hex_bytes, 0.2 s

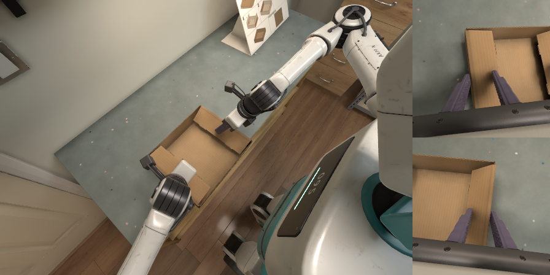R 58 631 370, -35 92 18, 65 10 76, 43. L -108 612 173, -15 90 42, 63 -24 74, 52. Base. Camera 688, -1 89 46, 100 1 0

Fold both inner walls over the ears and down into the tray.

7D881E85E6E17FE78EB077C780088A8AF7F984FA46800800800
